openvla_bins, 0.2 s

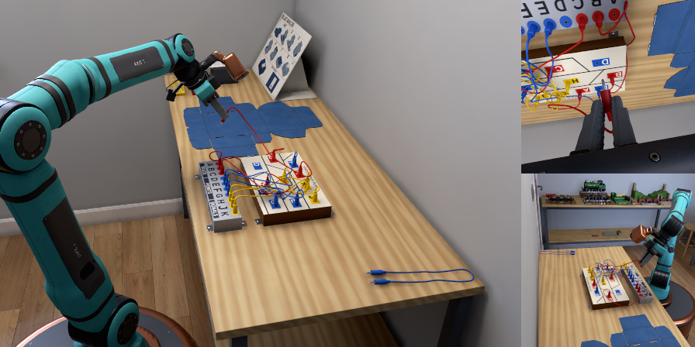R -107 -172 1435, 52 63 57, -33 -47 82, 11. Camera 1604, 1 -86 -51

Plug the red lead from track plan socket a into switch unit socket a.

117 151 158 129 140 126 0
